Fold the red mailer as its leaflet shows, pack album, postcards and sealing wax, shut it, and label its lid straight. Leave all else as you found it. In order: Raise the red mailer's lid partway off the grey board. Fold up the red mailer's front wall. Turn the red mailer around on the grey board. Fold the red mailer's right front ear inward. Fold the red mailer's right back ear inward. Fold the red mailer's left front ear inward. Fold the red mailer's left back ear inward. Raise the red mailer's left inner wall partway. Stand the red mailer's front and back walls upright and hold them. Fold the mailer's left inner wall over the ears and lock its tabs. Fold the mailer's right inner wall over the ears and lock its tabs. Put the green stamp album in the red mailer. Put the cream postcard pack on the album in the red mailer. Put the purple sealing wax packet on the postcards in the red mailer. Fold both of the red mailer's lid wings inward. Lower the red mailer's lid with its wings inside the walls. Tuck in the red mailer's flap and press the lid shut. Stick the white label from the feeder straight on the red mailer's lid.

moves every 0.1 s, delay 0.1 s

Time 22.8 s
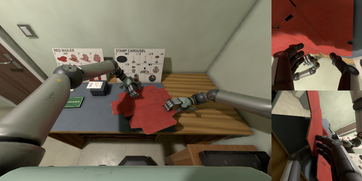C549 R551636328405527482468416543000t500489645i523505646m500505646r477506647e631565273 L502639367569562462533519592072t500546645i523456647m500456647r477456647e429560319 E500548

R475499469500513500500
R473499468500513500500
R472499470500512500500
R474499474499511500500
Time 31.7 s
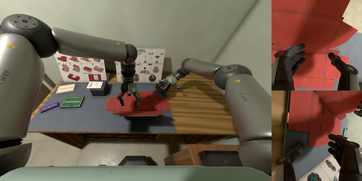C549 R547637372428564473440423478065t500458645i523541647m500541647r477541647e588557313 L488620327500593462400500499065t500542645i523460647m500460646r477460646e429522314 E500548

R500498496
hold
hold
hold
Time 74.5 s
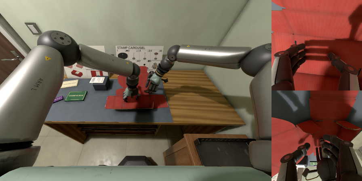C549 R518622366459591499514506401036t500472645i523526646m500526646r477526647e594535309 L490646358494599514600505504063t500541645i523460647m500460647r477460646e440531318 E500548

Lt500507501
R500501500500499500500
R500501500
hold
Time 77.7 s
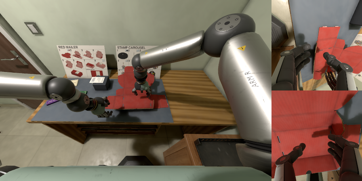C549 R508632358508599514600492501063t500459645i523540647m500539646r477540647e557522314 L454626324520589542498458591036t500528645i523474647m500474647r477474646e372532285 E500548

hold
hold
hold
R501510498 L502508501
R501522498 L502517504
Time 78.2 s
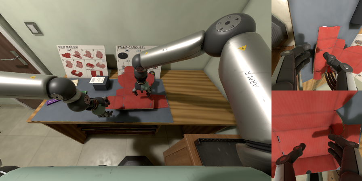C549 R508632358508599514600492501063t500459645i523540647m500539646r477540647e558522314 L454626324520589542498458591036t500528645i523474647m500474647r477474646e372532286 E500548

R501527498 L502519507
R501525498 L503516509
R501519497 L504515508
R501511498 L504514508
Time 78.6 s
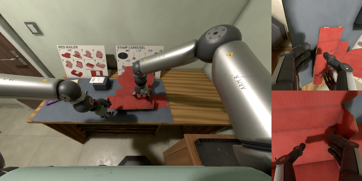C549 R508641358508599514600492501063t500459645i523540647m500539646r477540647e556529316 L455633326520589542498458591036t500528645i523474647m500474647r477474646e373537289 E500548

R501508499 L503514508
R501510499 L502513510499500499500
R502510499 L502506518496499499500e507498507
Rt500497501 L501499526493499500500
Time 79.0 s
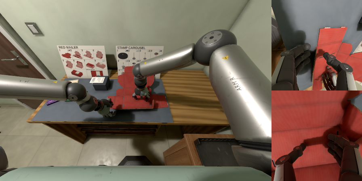C549 R508645358506599515600493501061t500460644i523540647m500539646r477540647e556531318 L456641332520589541498458591036t500528645i523474647m500474647r477474646e375542293 E500548

Rt500496502 L504495529490500500500
Rt500495502 L507495527486500500500
Rt500495502 L513496525483500500500
Rt500494502 L519498521482500499500
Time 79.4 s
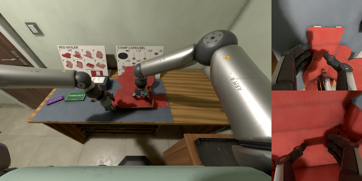C549 R508645359505599514600495501061t500461644i523540647m500539646r477540647e557531318 L457640343520594527498473596036t500528645i523474647m500474647r477473647e381538298 E500548

L524500516482500499500r500502500
Rt500493502 L526502511481500500500
L528503505481500500500r500503500
Rt500493502 L528505499481499499500
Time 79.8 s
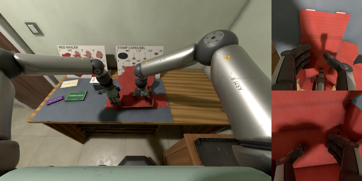C549 R508645358505599514600495501061t500461644i523540647m500539646r477540647e558531318 L466640350521598500498501600036t500528645i523474647m500474647r477473647e397538309 E500548

R502509498500500496500t500492502 L524508492485499499500
L519510487490500500500
L511506490
Rt500492502 L502498497r500499500
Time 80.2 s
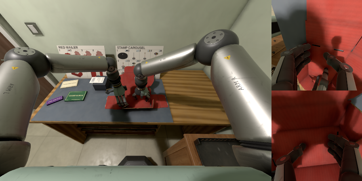C549 R508645358505599515600495501062t500460645i523540647m500539646r477540647e557531317 L476644346521595477497524597036t500528645i523474647m500474647r477476647e411542316 E500548

L493481505503500500500e494485496
L488463510505500500500r500498500e490474492
Rt500492501 L495457504502500500500e493474492
L502462498498499499500
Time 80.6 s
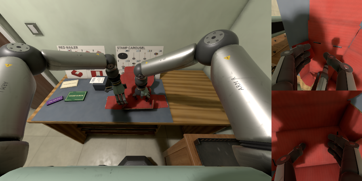C549 R508645358505599515600495501062t500459645i523540647m500539646r477540647e557531317 L475636348521596481497520598036t500528645i523474647m500474647r477475647e409537314 E500548

Rt500491501 L497476501496493495500
L487490508495486490500
L475502515495481486500
L469508521496477483500
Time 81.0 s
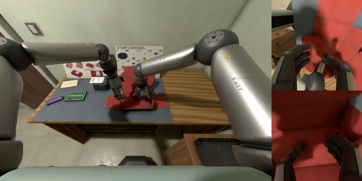C549 R507645358505599515600495501063t500458645i523540647m500539646r477540647e557531318 L473624349531593479489525596036t500528645i523474647m500474647r477474647e401534311 E500548

L467510523496476482500
L468510523497476483500
Rt500491500 L468511522497476484500
L470510521497478484500
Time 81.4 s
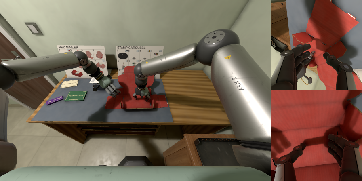C549 R508645358505599515600495501062t500459645i523540647m500539646r477540647e558531317 L462627358556582487467536587036t500528645i523474647m500474647r477474647e383547301 E500548

L481506513499486490500
hold
Rt500490501
hold
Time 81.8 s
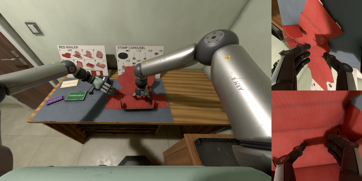C549 R508645358506599515600494501062t500460644i523540647m500539646r477540647e558531317 L452630365571570502453546575036t500528645i523474647m500474647r477474647e376555294 E500548

Rt500490501
hold
L501504504500497500500
L503513511500492500500
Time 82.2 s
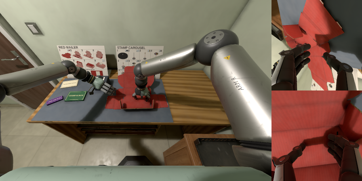C549 R508645358505599515600494501063t500459644i523540647m500539646r477540647e557531317 L452630365571571502453545576036t500528645i523474647m500474647r477474647e375555294 E500548

L504519515500489500500
Rt500491502 L504520516500488500500
L505519516500488500500
L508517515500489500500e506510505
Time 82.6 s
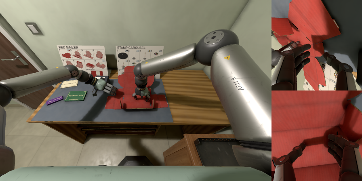C549 R508645358505599515600494501063t500459644i523540647m500539646r477540647e557531317 L453638371570571512442546568036t500528645i523474647m500474647r477474647e376560294 E500548

L514512511500492500500
L521505505
L522499498501501501500
Rt500491501 L518495492502504503500
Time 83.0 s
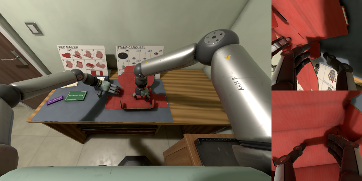C549 R508645358505599515600494501063t500459645i523540647m500539646r477540647e558531317 L459643376568571520435546561036t500528645i523474647m500474647r477474647e379563297 E500548

L510492486503508505500
L505490481504512506500
L504491480505516508500
L507492481507519511500
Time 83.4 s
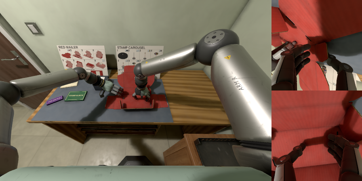C549 R508645358505599515600495501063t500459645i523540647m500539646r477540647e558531317 L464640370565574515440539570036t500528645i523474647m500474647r477474647e379560297 E500548

L510494485507521511500
L513497489507521511500
L514499493508521510500e521482517
L516501496509522510500
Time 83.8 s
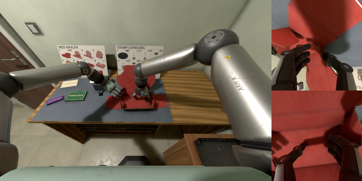C549 R508645358505599515600494501063t500459645i523540647m500539646r477540647e558531317 L467638363556583506459522589037t500529645i523474647m500474647r477474647e384553302 E500548

L518503499509522509500
L520505502509522509500
Rt500492501 L521508505510522507500
L519511509511522505500t500499500
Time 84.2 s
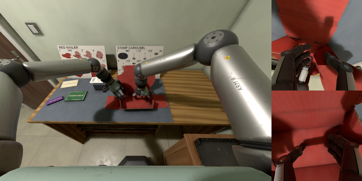C549 R508645358505599515600494501063t500459645i523540647m500539646r477540647e557531318 L474639362545589501489505599036t500528645i523474647m500474647r477474647e395547309 E500548

L512511508508517503500
L505505504504508501500
L500493499500500500500
L497477496497493499500t500502501
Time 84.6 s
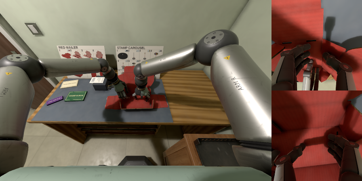C549 R508645358505599515600495501063t500459645i523540647m500539646r477540647e557531317 L479643365540591501513493599034t500526645i523474647m500474647r477474647e402546313 E500548

L496467496496492499500
L497465497498495500500
L500467500500501501500t500501500e501479497
Rt500493501 L504467504503507500500
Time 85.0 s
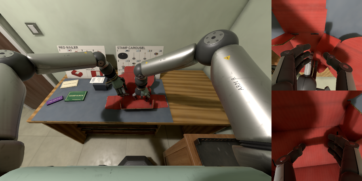C549 R508645358505599515600495501063t500459645i523540647m500539646r477540647e557531317 L478631364541591501505496600036t500527645i523474647m500474647r477474647e399541311 E500548

L505476505503508500500
L503488503
hold
hold
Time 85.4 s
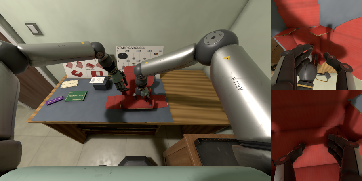C549 R508645358505599515600495501063t500459645i523540647m500539646r477540647e557531317 L479621365541591501513493599036t500528645i523474647m500474647r477474647e400534310 E500548

hold
Rt500493501
hold
L500501500
hold
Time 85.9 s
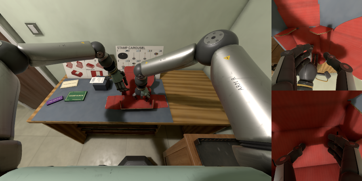C549 R508645358505599515600495501063t500459645i523540647m500539646r477540647e557531317 L480621365541591501513493599036t500528645i523474647m500474647r477474647e401534310 E500548

hold
hold
R501501498 L492499496494488499500t500503500i500496500m500497500r500497500
R501492498 L483498491487475498500t500507500i500493500m500494500r500493500
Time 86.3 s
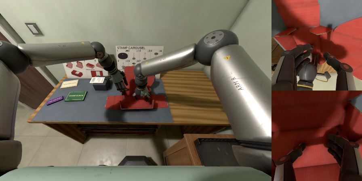C549 R508645358505599515600494501063t500459645i523540647m500539646r477540647e557531317 L479621365541591501511494599037t500528645i523474647m500474647r477474647e401534310 E500548

R498485500t500495501 L478497489485470498500i500493500m500494500
R497481501501500499500t500502500 L479496488485470498500
R496483504504500500500t500505499 L480496487485470498500
R495487508508499500500 L482497488485470498500e483506489
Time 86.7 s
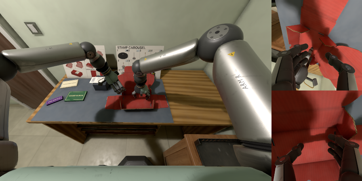C549 R508639358507599515600492501068t500454646i523540647m500539646r477540647e557527315 L470620360544590499466518592048t500534645i523468647m500468647r477468647e392538305 E500548

R493489511509499501500 L481498489484470498500
R492490513509500502500 L481498490484470498500
R491491513509500502500 L481498489484470498500
R491490513509499501500 L480497489484470499500
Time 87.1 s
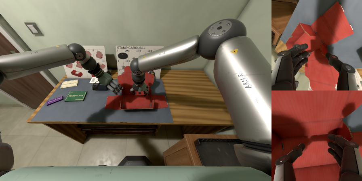C549 R504635364506596528600494501064t500458645i523540647m500539646r477540647e556525315 L461619356547588499431538561049t500534645i523467647m500467647r477467647e382541299 E500548

R491490512510499501500e497502500 L480498488485470498500
R491490513510499502500e501507502 L481499488485470498500
R492490513509499502500e500506502 L480504487486474497500
R492490513509500502500 L478510488488479495500
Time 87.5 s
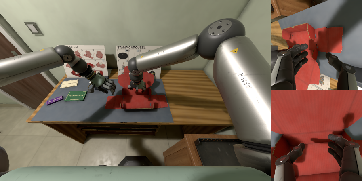C549 R499630371503591541600496502064t500458645i523540647m500539646r477540647e555525315 L453618351550587501414549515049t500534645i523467647m500467647r477467647e374545291 E500548

R491491512509500502500 L475522486493488491500
R491491513509499501500 L475531486499497488500
R491491513510499501500 L481534488501500490500
R491490512510499502500 L490532493501500494500e495512493
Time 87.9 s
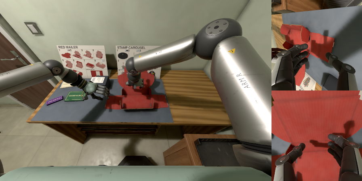C549 R495626377501585553600497502064t500458645i523540647m500539646r477540647e553524315 L442629346561579502421561498049t500534645i523467647m500467647r477467647e365553279 E500548

R492490513509500502500 L498531497500500497500
R494491512508500502500 L503527499
R496495507505499501500 L503516499
L501505499
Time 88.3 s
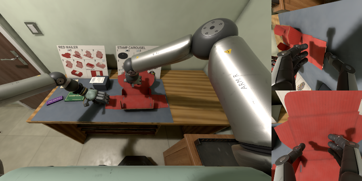C549 R491622383499577564600500502064t500458645i523540647m500539646r477540647e550524314 L441642345565576501424565498049t500534645i523467647m500467647r477467647e364558278 E500548

R500499498501500500500
hold
hold
hold
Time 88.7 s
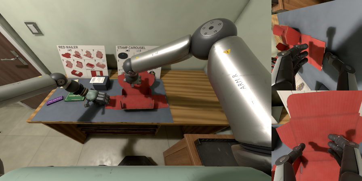C549 R491622383499576564600500502064t500458645i523540647m500539646r477540647e550524314 L441642345564576502424564498049t500534645i523467647m500467647r477467647e364559278 E500548

hold
R502499499 L502498498
R502499499
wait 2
R501505506
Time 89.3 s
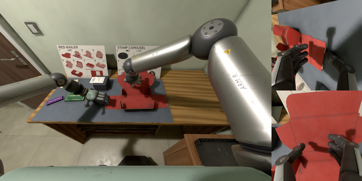C549 R491622383499576564600500502064t500458645i523540647m500539646r477540647e550524314 L441642345564577502424564498049t500534645i523467647m500467647r477467647e364559278 E500548

R501511512
R501513515
R501512515e496518505
R501513513e500525507
